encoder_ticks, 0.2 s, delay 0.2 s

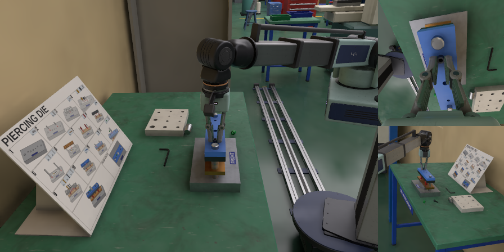R joints -61 100 161 161 0 -99 -43, 423 675 146, 0 0 -100, 97 23 0, 11. Torso joints 614. Base. Camera 175 1352 556, 39 -80 -46, -91 -42 -4
1353,3181,161,161,2048,917,1564,11,614,0,0,2048

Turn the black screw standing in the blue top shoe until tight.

1348,3181,160,160,2047,916,2087,22,614,0,0,2048
